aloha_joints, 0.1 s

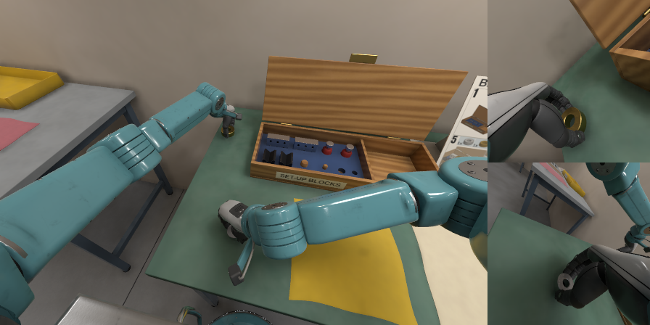R joints 84 12 -105 121 -147 67 -107, 335 81 20, 1 2 -100, 64 76 2, 32, tips 15 23 124, 22 69 125, 4 70 125. L joints 74 13 -55 39 39 -53 24, 727 201 18, 1 0 -100, -100 0 -1, 45, tips 15 -16 124, 21 -76 125, 4 -77 125. Torso joints 299. Base. Head 12 48. Camera 149 17 493, 66 14 -74, 21 -98 0
[1.298, 0.224, -0.967, 0.672, 0.684, -0.932, 0.416, 0.47, 0.015, -0.016, 0.124, 0.021, -0.076, 0.125, 0.004, -0.077, 0.125, 1.471, 0.205, -1.832, 2.119, -2.567, 1.174, -1.868, 0.33, 0.015, 0.023, 0.124, 0.022, 0.069, 0.125, 0.004, 0.070, 0.125, 0.299, 0.000, 0.000, 0.000, 0.211, 0.836]

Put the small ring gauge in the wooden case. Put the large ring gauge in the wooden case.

[1.304, 0.237, -0.964, 0.705, 0.682, -0.958, 0.425, 0.32, 0.016, -0.036, 0.120, 0.020, -0.065, 0.123, 0.005, -0.068, 0.123, 1.508, 0.207, -1.801, 2.147, -2.516, 1.197, -1.870, 0.18, 0.016, 0.046, 0.117, 0.021, 0.054, 0.121, 0.005, 0.061, 0.122, 0.299, 0.000, 0.000, 0.000, 0.212, 0.835]
